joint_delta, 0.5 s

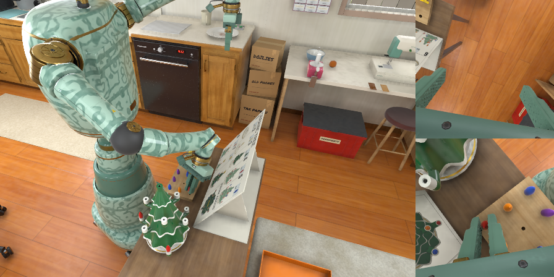R joints 69 30 -98 73 106 -109 29, 442 -266 50, -25 -34 -91, -82 58 1, 11. L joints 119 37 -103 81 149 -117 83, 517 230 429, 0 0 -100, 0 100 0, 110. Torso joints 413. Base. Camera 585 -862 824, -10 75 -65, 99 15 2

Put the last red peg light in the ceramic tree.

R557559509515580444521497 B500500500
